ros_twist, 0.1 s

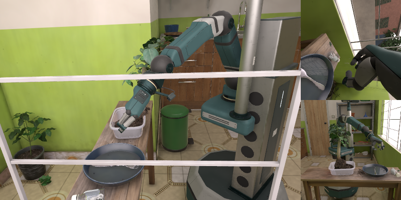R 63 701 183, 42 39 -82, -58 81 9, 10, tips 17 29 106, 18 65 107, 6 43 74. Camera -433 998 509, 71 -60 -38, -66 -75 -4

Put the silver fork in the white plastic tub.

twist: {linear: {x: 0.006, y: 0.007, z: -0.086}, angular: {x: 0.00, y: 0.00, z: 0.00}}
gripper: {position: 0.011}
thumb: {thumb_x: 0.000, thumb_y: 0.000, thumb_z: 0.000}
index: {index_x: 0.000, index_y: 0.000, index_z: 0.000}
middle: {middle_x: 0.000, middle_y: 0.000, middle_z: 0.000}
